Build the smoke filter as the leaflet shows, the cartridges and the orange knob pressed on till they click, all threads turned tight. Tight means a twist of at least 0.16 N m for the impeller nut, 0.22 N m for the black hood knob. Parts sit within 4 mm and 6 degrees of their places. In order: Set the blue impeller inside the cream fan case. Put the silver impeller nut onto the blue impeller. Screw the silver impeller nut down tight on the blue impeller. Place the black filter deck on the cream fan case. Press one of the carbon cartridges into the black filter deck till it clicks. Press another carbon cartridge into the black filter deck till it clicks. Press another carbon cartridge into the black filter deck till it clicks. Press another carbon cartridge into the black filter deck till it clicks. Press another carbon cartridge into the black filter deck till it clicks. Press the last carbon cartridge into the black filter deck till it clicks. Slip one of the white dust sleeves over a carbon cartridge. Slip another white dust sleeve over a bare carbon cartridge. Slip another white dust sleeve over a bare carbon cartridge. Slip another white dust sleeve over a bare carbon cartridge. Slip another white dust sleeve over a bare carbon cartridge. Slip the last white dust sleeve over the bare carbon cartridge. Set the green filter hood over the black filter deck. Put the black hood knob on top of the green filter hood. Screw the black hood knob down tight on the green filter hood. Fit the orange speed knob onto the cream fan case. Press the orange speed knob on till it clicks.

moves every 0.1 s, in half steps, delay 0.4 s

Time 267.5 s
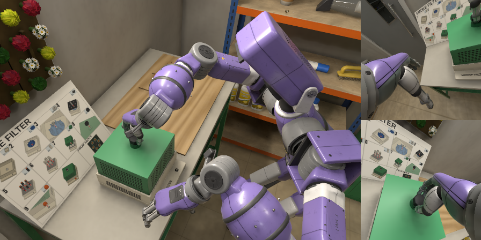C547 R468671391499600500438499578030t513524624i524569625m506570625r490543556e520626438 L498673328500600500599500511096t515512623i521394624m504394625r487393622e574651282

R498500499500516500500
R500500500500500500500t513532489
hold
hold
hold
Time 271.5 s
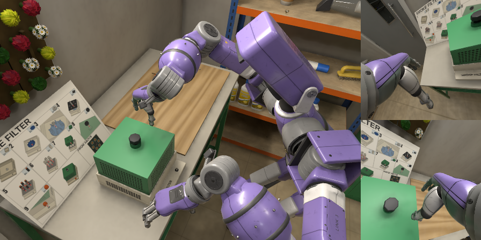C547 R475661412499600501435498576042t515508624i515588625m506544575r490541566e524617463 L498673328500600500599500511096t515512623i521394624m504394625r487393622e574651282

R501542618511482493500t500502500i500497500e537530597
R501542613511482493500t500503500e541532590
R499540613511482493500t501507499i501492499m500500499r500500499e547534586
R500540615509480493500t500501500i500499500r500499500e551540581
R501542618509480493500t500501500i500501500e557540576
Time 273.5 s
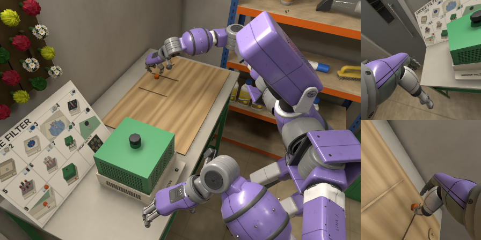C547 R476703529509593536403500523023t515521624i515573625m506544575r490540566e568652525 L498673328500600500599500511096t515512623i521394624m504394625r487393622e574651282

hold
hold
R501500498
R501502498t500503500i500498500
R500512500t500505500i500495500
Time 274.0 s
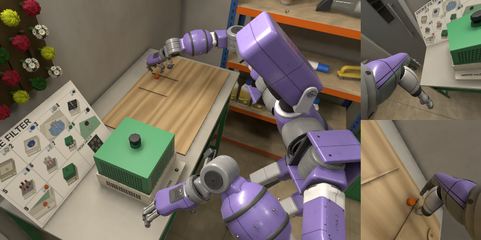C547 R476709539508593536402500522023t515521624i515573625m506544575r490540566e570653526 L498673328500600500599500511096t515512623i521394624m504394625r487393622e574651282

R500524500500498500500
R500530500t500504500i500495500
R500528500t500504500i500495500
R498524499i500495500
R498520499t500504500i500495500
R500512500t500501500i500495500
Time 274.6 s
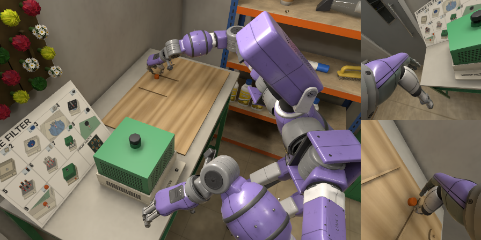C547 R476712539508593536402500521016t515525624i515569625m506544575r490540566e570654526 L498673328500600500599500511096t515512623i521394624m504394625r487393622e574651282

R502508501t501503499i500497499m500500499
Rt501508498i501493498m500500497r500500498
Rt501509497i501492497r500500497
Rt501509498i501491498m500500497
Rm500500497r500500497
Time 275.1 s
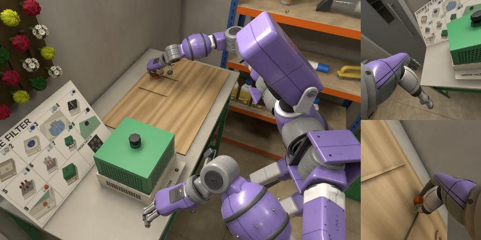C547 R476717539507593537402500521012t515527625i515565626m507544575r490540566e569654525 L498673328500600500599500511096t515512623i521394624m504394625r487393622e574651282

Rm500500497r500500497
Rm500500497
Rm500500497r500500497
R500500500
R501486498m500500497r500501497
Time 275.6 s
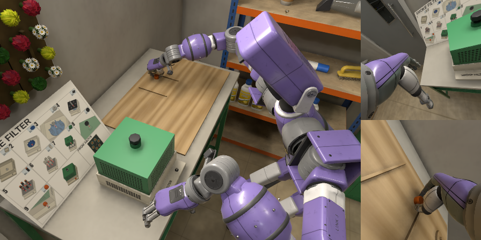C547 R476717539507593537402500521011t515528624i515564625m507544570r490540563e569654525 L498673328500600500599500511096t515512623i521394624m504394625r487393622e574651282

R501472492
R505460470500498500500m500500497r500501498
R512458445501494498500
R517460419500486500500m500501498r500501499
R520464401500478500500
R523464385500468500500
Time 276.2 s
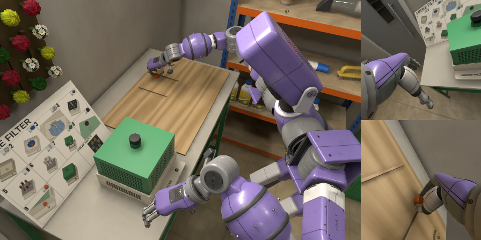C547 R476715538508593536402500521011t515528624i515564626m507544566r490541558e569654526 L498673328500600500599500511096t515512623i521394624m504394625r487393622e574651282

R525464379501462498500r500501499
R528464378499460497500
R527464376498460499500
R525466379498460499500e484484496 Le498500499
R526464377500460500500
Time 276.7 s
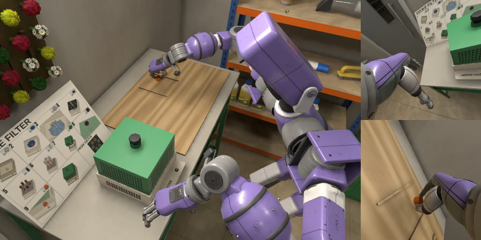C547 R480704516501593538400499506011t515528624i515564626m507545563r490542557e573654527 L498673328500600500599500511096t515512623i521394624m504394625r487393622e574651282

R525464379501460498500
R525466379499460497500
R527462376498458499500e454466481 Le498500499
R526464377498460499500e450458475
R525464381498462499500e445458469
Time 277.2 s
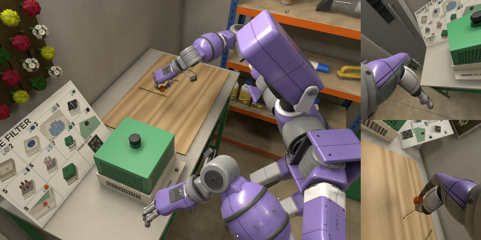C547 R487694481487592536406499467011t515528624i515564626m507545563r490543556e569650525 L498673328500600500599500511096t515512623i521394624m504394625r487393622e574651282

R525464379499460497500e440456461
R525462379500458500500e439456456
R527464382500460500500e440454448
R525464379498460499500e440452442 Le501494496
R524462379498460499500e441454434
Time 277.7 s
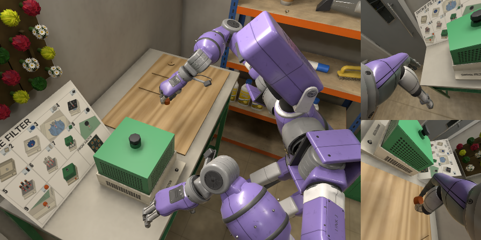C547 R493686452477593530421500438011t515528624i515564626m507545563r490543556e558643520 L498673328500600500599500511096t515512623i521394624m504394625r487393622e574651282

R524466383498464499500e447458431
R525468386498466499500e449462424
R522472395498474499500e456466424
R517484408498484499500e462472424
R512512432500492500500
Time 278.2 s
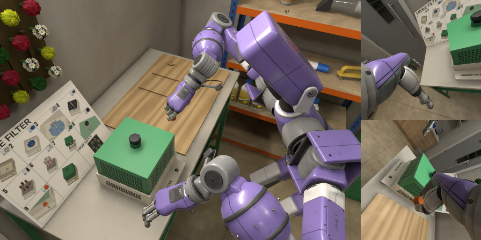C547 R499676420468592520449501414011t515528624i515564626m507545563r490543556e542630506 L498673328500600500599500511096t515512623i521394624m504394625r487393622e574651282

R509542452
R505576474
R501596492
R500606500e474558495
R502606501e477556494
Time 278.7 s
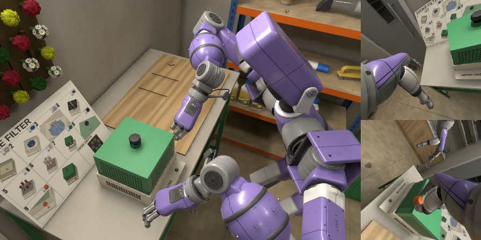C547 R504671395465593513467501406011t515528624i515564626m507545563r490543556e530622486 L498673328500600500599500511096t515512623i521394624m504394625r487393622e574651282

R502592501e481552493
R500574500e485548494
R500554500e489538494
R500534500e494526500
R500518500e497516503
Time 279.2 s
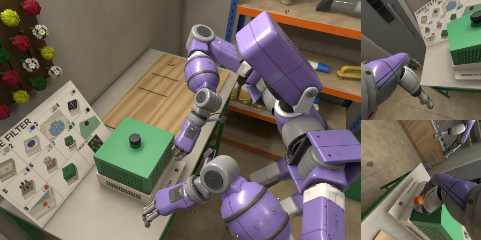C547 R505695391465593513467501406011t515528624i515564626m507545563r490543556e523634482 L498673328500600500599500511096t515512623i521394624m504394625r487393622e574651282

R499506502e500504500
Re501498498
hold
R500500500
R497504501497500501500
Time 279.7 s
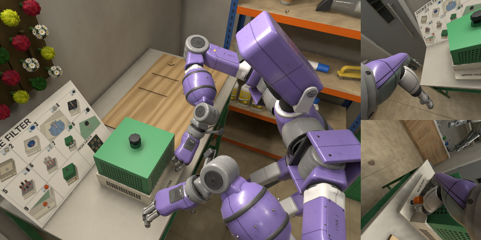C547 R505708391465593513467501405011t515528624i515564626m507545563r490543556e520643480 L498673328500600500599500511096t515512623i521394624m504394625r487393622e574651282

R495508502496500500500
R497510503
R498510499
R501510498
R501510498
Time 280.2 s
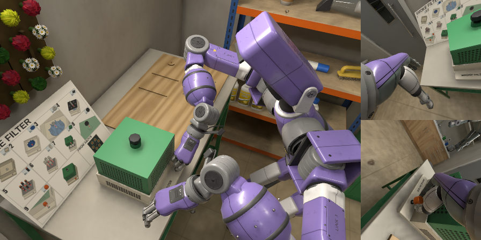C547 R505708391464593512467500405011t515528624i515564626m507545563r490543556e521643481 L498673328500600500599500511096t515512623i521394624m504394625r487393622e574651282

R500510500
R500510500
R500512500
R502512501
R502508501
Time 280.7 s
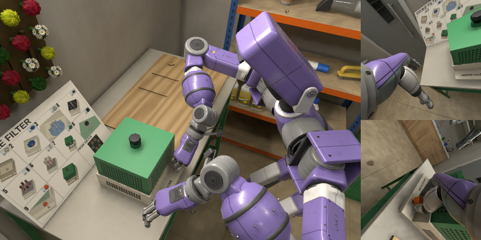C547 R504711392465593511467499405011t515528624i515564626m507545563r490543556e521645481 L498673328500600500599500511096t515512623i521394624m504394625r487393622e574651282

R502504501
hold
hold
R502502501t501504500i501495499
Rt501500500i500499500
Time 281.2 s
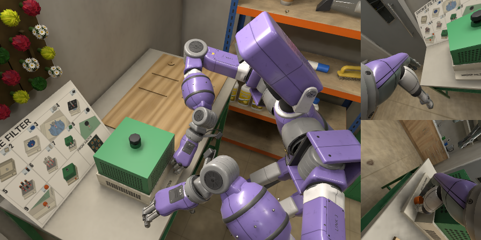C547 R504714391464593511467499406011t514529624i515565626m507545563r490543556e520647481 L498673328500600500599500511096t515512623i521394624m504394625r487393622e574651282

Rt500499500i500501500
Rt500498500i500502500
Rt500498500i500502500
Rt500497500i500502500
Rt500493500i500507500m500499504r500499504
